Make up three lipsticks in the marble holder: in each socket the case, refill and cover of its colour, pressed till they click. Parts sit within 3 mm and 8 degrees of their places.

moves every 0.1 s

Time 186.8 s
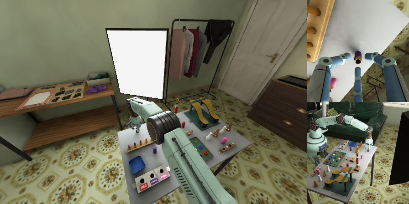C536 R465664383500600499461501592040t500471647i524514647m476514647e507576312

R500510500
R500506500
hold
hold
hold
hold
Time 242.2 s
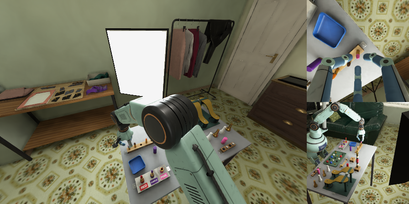C536 R456653343500600500437500578031t500476647i521512647m480512647e507544291

R500506500
R500513501
R500518501
R500519500
R500516500
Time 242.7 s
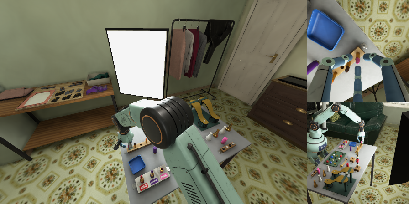C536 R456660344500600500437500578031t500476647i521512647m480512647e505547293

R501512500
R500507500
R500503500
hold
hold
hold
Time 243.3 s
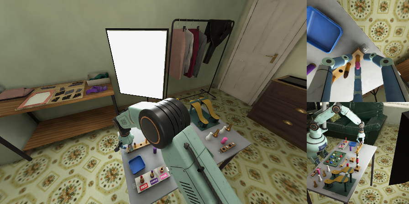C536 R456663344500600500437500578031t500476647i521512647m480512647e504549294

Rt500513500i489494500m510494500
hold
Rt500507499i494496499m506497499
Rt500505498i493496497m507496497
Rt500508496i490494495m510494495
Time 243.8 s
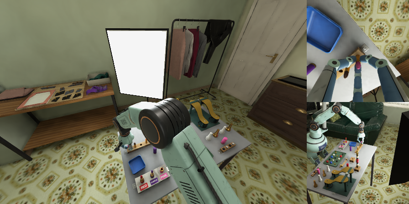C536 R456663344500600500437500578011t500487646i512507646m488507646e504549294

Rt500510496i488493494m512493494
hold
Rt500508496
hold
hold
R500495500
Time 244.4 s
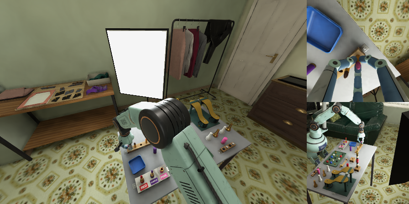C536 R456663344500600500437500578008t500489646i511506646m489506646e504549294

R500489500
R501483499
R503478498
R513477492500501500500
R524478485500502500500
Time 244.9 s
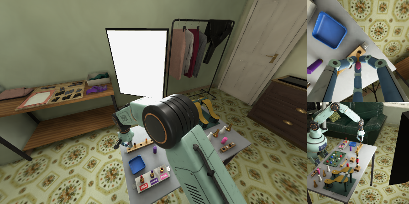C536 R459654342500600500438500578008t500489646i511506646m489506646e508542290

R534481479500504500500
R541485475499506500500
R544490473499507500500
R545493472500508499500
R546495471500508499500
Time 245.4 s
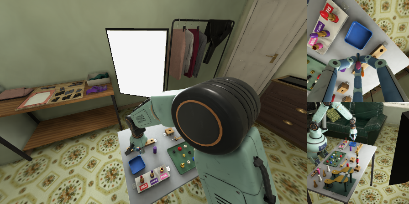C536 R480647328499600501447499585008t500489646i511506646m489506646e523527279

R546497471499508500500
R546500471499507500500
R544502473499506499500
R538504477500504499500
R529506482500503499500
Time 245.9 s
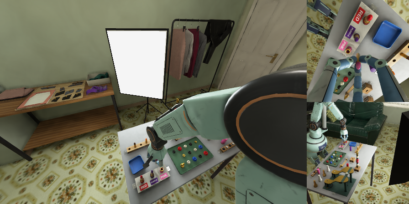C536 R504647313499600500458499591008t500489646i511506646m489506646e535518267

R518506488
R510506494
R504504498
hold
R500501500
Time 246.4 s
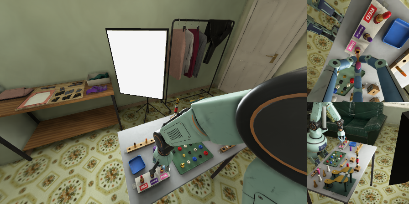C536 R510650309500600500459500591008t500489646i511506646m489506646e537517266

hold
hold
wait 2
R500502498
R499505497
R500507498
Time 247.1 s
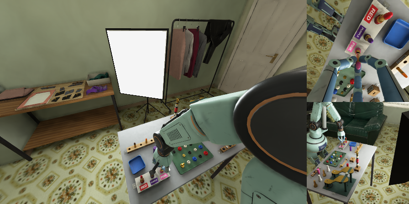C536 R509651309500600500459500591008t500489646i511506646m489506646e536518267

R501507500
R501506501
R500504500
R500502500
R500501500
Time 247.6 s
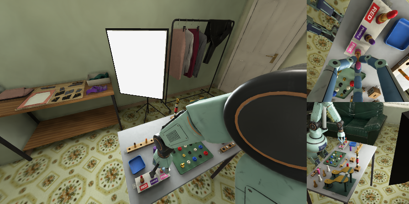C536 R510653309500600500459500591008t500489646i511506646m489506646e535519269

hold
hold
R500504500t500510495i487494492m514492492
R500507500t500515492i480490487m520489487
R500509500t500516491i479489486m521488486
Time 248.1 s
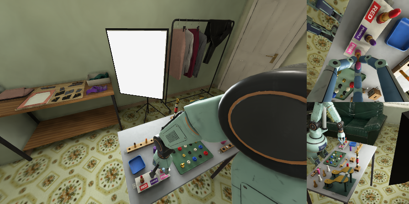C536 R510656309500600500459500591007t500489646i510506646m489506646e535519270

R500509499
R500509499
R500510500
R500510500
R500512500t500516491i480488486
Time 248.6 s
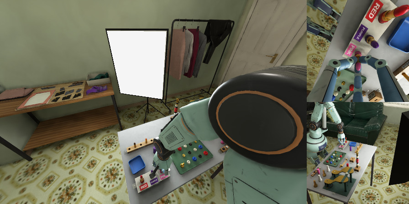C536 R509659309500600501459499591006t500490645i510506645m489506645e533521273

R500514500t500517490i478487485m523487485
R500514500t500519489i476486483m525486483
Rt500521487i474485481m527485480
R500511499t500522486i473485480m528484479
R500507499
R500502499
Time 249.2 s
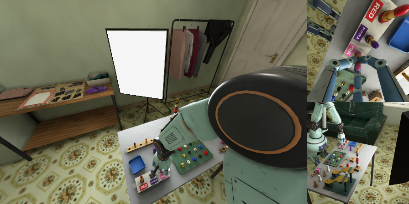C536 R509659309500600501459499591006t500490645i509505644m489506645e533521273

R500498500
R500495500
R500493500
R500494500
R500497500
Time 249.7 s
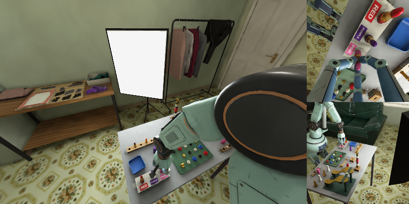C536 R510656309500600500459500591006t500490645i510505645m489506645e534520271

hold
R500499500
hold
hold
hold
R500505500t500511494i485492491m515491491
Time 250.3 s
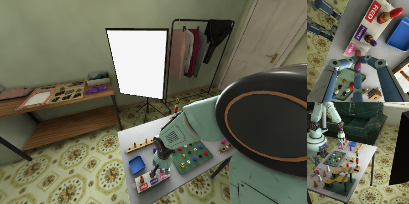C536 R510656309500600500459500591006t500490645i510505645m489506645e534520271

R500509499t500500501i499500500m501500500
R500507499t500498500i502501500m498501500
Rt500497499i503502500m497502500
R500501500t500490499i508505500m492505500
Rt500489500i510506501m491506500
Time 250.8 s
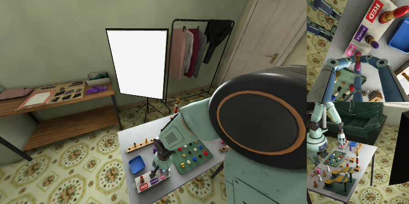C536 R510659309500600500459500591016t500484646i513508645m485508646e533521273

Rt500492501i507504501m494504501
Rm498501501
hold
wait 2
R500495500t500495500i505503500m495503499
R500490500
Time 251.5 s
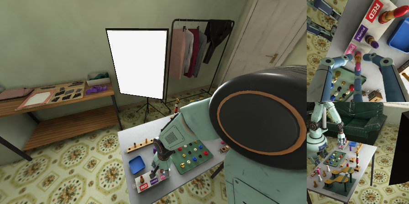C536 R510658309500600500459500591033t500475646i521512646m479512647e533521272

R500484500m496503500
R501480502t500498500
R506481510
R512484520
R518488531
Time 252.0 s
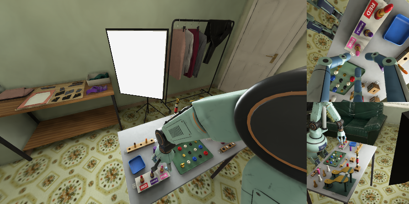C536 R512649313500600500459500591042t500471646i525515646m475515647e538518267

R522492538
R525495542
R526497543
R526498544
R527498545
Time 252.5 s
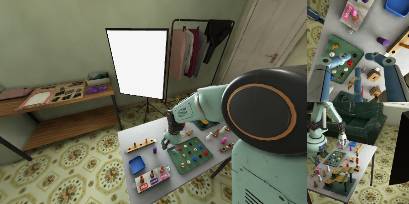C536 R526645335500600500459500591042t500471646i525515646m475515647e540522276

R527499545
R527500545
R527502545
R527502545
R526503545500501500500
